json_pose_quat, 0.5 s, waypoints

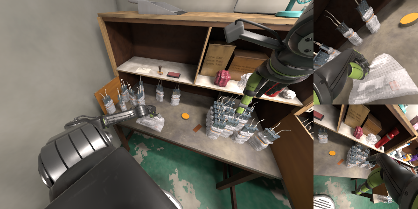R 426 24 1213, 0 0 -100, 100 0 0, 96, tips 15 -12 123, 21 106 124, 4 106 125, -13 107 122, -28 104 102. L 441 427 797, 11 4 -99, -91 -39 -12, 1, tips 16 -42 121, 21 -59 124, 4 -58 124, -13 -56 122, -27 -58 109. Camera 83 58 1417, 53 49 -69, 68 -74 0
{"right": {"position": [0.426, 0.024, 1.213], "rotation": [0.000, -0.707, -0.707, 0.001], "gripper": 0.096, "thumb": [0.015, -0.012, 0.123], "index": [0.021, 0.106, 0.124], "middle": [0.004, 0.106, 0.125], "ring": [-0.013, 0.107, 0.122], "little": [-0.028, 0.104, 0.102]}, "left": {"position": [0.441, 0.427, 0.797], "rotation": [0.048, -0.832, 0.552, -0.035], "gripper": 0.001, "thumb": [0.016, -0.042, 0.121], "index": [0.021, -0.059, 0.124], "middle": [0.004, -0.058, 0.124], "ring": [-0.013, -0.056, 0.122], "little": [-0.027, -0.058, 0.109]}}

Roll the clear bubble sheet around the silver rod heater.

{"right": {"rotation": [0.000, -0.707, -0.707, 0.000]}, "left": {"position": [0.394, 0.408, 0.825], "rotation": [0.186, -0.814, 0.535, -0.130], "gripper": 0.000, "thumb": [0.016, -0.048, 0.120], "index": [0.020, -0.052, 0.123], "middle": [0.004, -0.054, 0.123], "ring": [-0.013, -0.054, 0.122], "little": [-0.027, -0.056, 0.109]}}
